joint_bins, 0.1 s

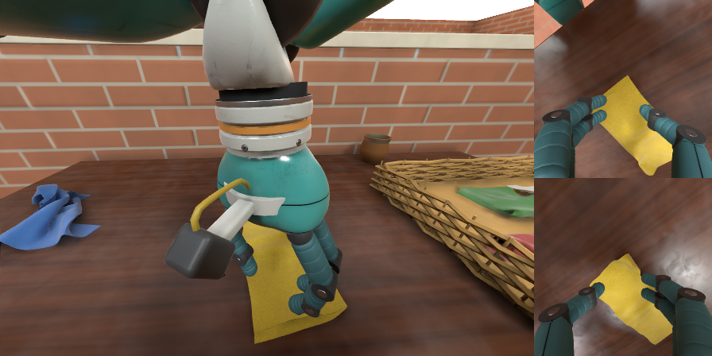R joints 105 26 -103 70 -72 68 -1, 519 -22 77, -1 -4 -100, -49 -87 4, 50, tips 0 -34 146, 12 33 147, -12 33 147. L joints 85 33 -79 116 79 -83 -18, 316 -7 76, -1 -5 -100, 48 88 -5, 45, tips 0 31 145, 12 -30 147, -12 -30 147. Torso joints 479. Base. Head 0 29. Camera 199 0 260, 88 0 -48, 0 -100 0

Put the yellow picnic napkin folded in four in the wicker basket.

129 134 127 136 127 124 142 102 128 128 128 128 128 128 128 128 128 130 129 127 128 129 127 117 95 128 128 128 128 128 128 128 127 128 128 128 128 128 128 128
